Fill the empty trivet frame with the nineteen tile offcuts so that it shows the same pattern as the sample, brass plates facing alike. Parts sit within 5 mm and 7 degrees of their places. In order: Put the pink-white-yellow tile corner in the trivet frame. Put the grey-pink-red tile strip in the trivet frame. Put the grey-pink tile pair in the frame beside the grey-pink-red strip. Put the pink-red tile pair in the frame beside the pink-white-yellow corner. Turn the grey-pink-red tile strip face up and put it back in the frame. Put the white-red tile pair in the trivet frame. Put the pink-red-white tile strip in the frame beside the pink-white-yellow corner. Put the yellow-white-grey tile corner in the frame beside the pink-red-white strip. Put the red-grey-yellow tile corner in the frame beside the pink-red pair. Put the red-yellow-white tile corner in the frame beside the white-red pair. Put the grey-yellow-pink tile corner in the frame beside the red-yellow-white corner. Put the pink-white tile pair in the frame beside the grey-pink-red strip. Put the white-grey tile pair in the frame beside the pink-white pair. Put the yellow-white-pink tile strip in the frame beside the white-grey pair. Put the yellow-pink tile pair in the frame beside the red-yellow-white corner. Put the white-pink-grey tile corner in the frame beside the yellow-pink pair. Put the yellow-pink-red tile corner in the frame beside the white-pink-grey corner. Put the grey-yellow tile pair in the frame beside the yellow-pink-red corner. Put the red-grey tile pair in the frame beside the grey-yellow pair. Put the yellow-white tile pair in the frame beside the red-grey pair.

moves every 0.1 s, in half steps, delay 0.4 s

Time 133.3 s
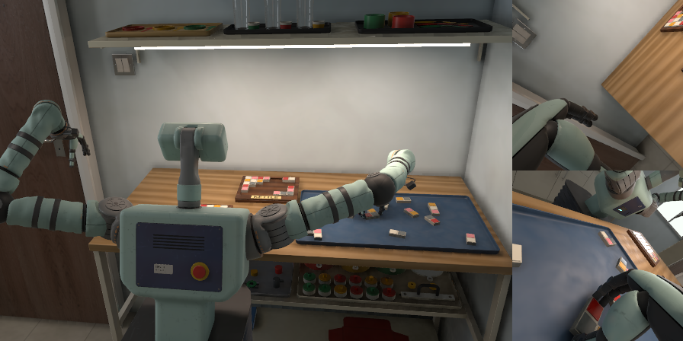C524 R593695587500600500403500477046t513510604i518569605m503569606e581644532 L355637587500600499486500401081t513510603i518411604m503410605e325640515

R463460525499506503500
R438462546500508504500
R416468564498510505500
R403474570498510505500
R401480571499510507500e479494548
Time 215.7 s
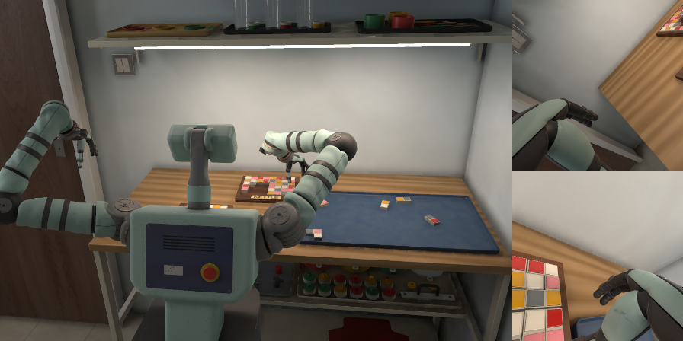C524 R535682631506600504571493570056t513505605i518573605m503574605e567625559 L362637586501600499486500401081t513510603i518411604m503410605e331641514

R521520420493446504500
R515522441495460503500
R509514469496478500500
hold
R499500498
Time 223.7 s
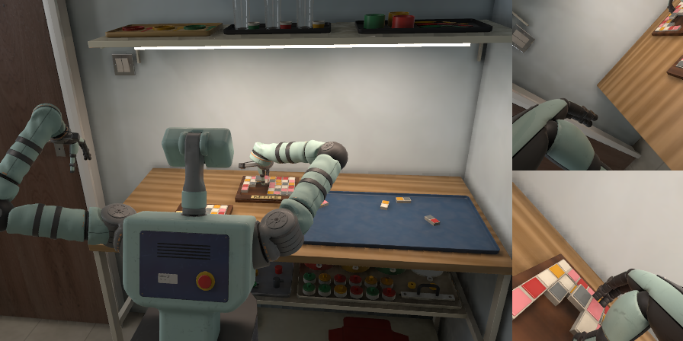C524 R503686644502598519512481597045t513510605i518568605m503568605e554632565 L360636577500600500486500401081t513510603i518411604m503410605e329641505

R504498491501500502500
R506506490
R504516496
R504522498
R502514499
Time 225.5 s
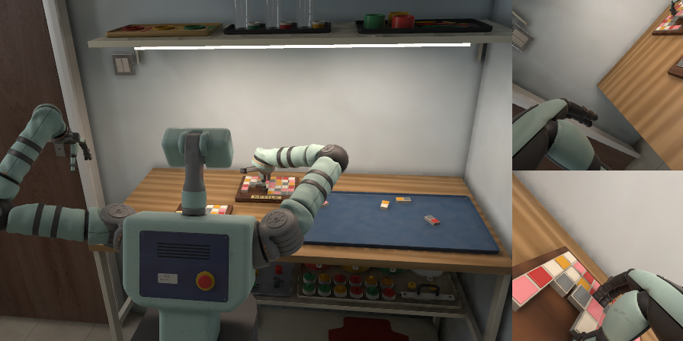C524 R504692645502598518512482598047t513509605i518568605m503568605e555635565 L359637578500600499486500401081t513510603i518411604m503410605e329641506

hold
hold
hold
R502496499
R502496504
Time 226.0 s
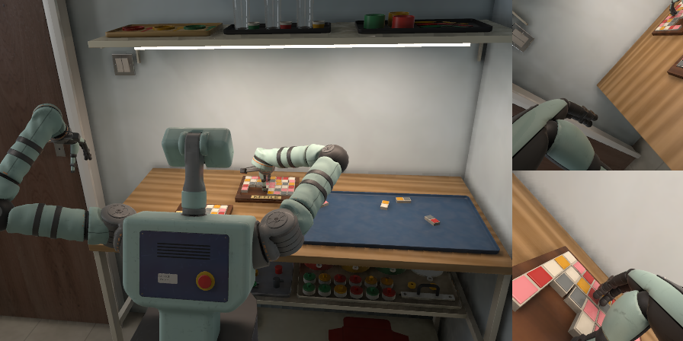C524 R504692645502598518512482598055t513506605i518573605m503573605e555635565 L359637578500600499486500401081t513510603i518411604m503410605e329641506

R503496505
R503496505
R501494502
R501490497
R503484496
R501478497
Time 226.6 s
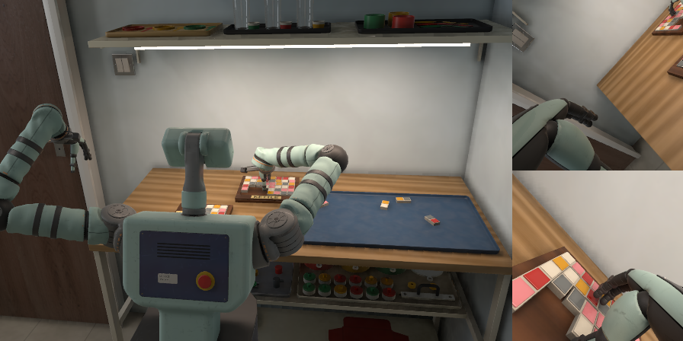C524 R504691646502598518512482598056t513505605i518573605m503574605e555635566 L359637578500600499486500401081t513510603i518411604m503410605e329641506

R506474495498508501500
R518472487498522501500
R530472480498540501500
R543478474496558502500
R549482469495568503500
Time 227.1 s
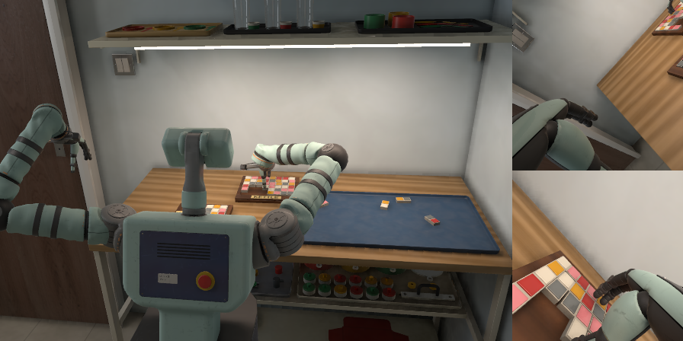C524 R505687646502598518515482597056t513505605i518574605m503574605e555633565 L360637578500600499486500401081t513510603i518411604m503410605e329641506

R551486468495572503500
R551490468495572503500
R551492468495570503500
R554494469496572502500
R553496467496572502500
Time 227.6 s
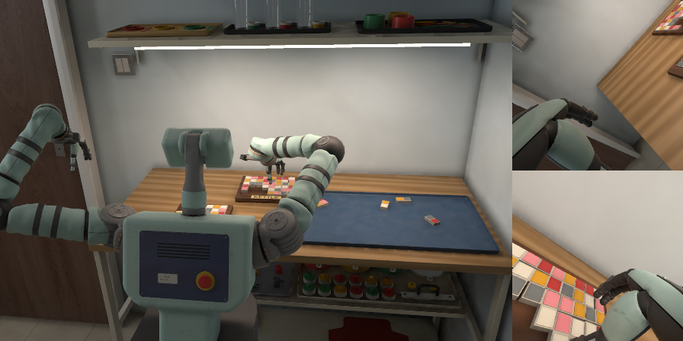C524 R516682639507599512563486576056t513505605i518574605m503574605e551626564 L359637578500600499486500401081t513510603i518411604m503410605e329641506

R551496468497570504500
R551496468498572505500
R554500469498572505500
R556502468500570504500
R553502467500570504500
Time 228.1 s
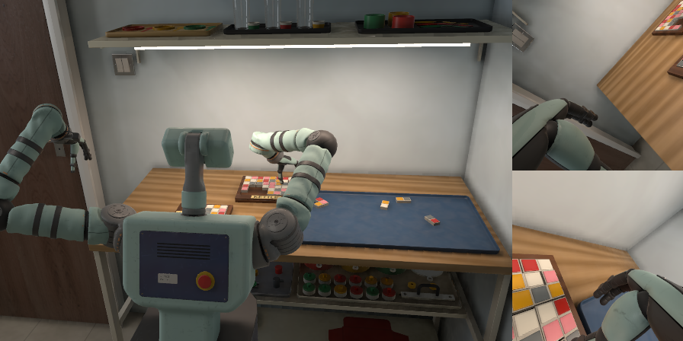C524 R530682630508600503598491520056t513505605i518574605m503574605e546622564 L359637578500600499486500401081t513510603i518411604m503410605e329641506

R553504467500570504500
R553508467502570504500
R553510467502570504500
R546514471502562504500
R537522475503548501500
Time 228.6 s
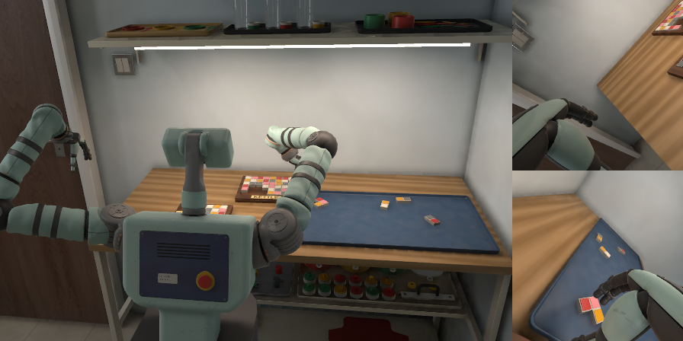C524 R544683621503600499589497454056t513505605i518574605m503574605e547624564 L360637578500600499486500401081t513510603i518411604m503410605e329641506

R523518484503530501500
R510508493
R503500496500502500500
hold
hold
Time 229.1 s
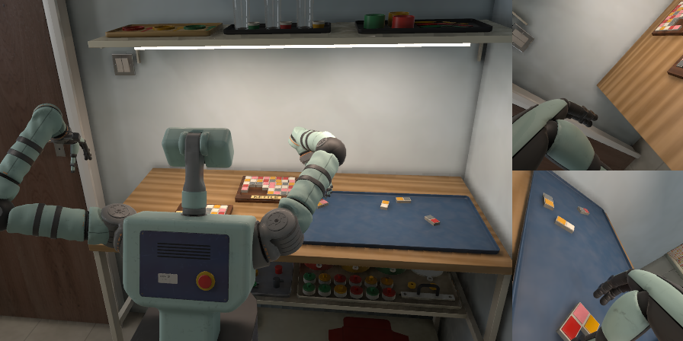C524 R555688615500600501554500416056t513505605i518574605m503574605e554629563 L360637578500600499486500401081t513510603i518411604m503410605e329641506

hold
hold
R499498498
hold
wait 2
R499516498
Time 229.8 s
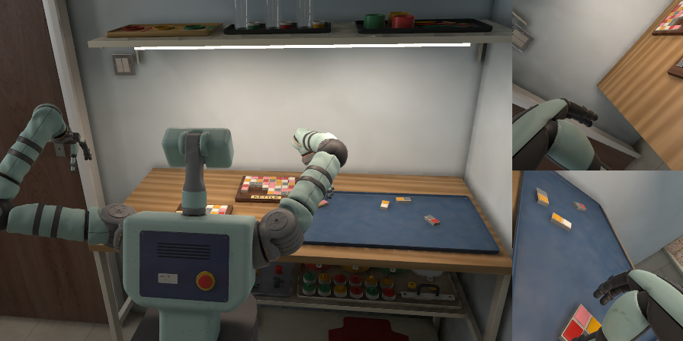C524 R555688615500600501553500415056t513505605i518574605m503574605e554629563 L360637578500600499486500401081t513510603i518411604m503410605e329641506

R499534498498500501500e506532513
R501532497
R501522497
R501508497
hold
hold
